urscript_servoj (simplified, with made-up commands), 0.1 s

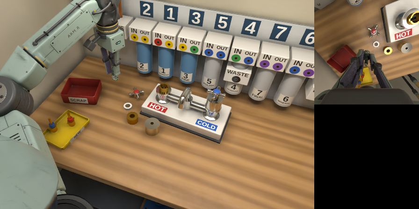R joints -60 109 72 78 -106 -110 0, 745 168 156, 0 -1 -100, -41 -91 0, 15. Torso joints 584. Camera 154 -194 689, 65 23 -72, 34 -94 1
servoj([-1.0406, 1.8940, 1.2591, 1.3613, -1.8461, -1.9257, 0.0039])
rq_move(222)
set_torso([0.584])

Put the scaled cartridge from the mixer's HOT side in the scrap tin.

servoj([-1.1308, 1.8973, 1.3020, 1.3591, -1.8423, -1.8924, 0.1939])
rq_move(254)
set_torso([0.585])
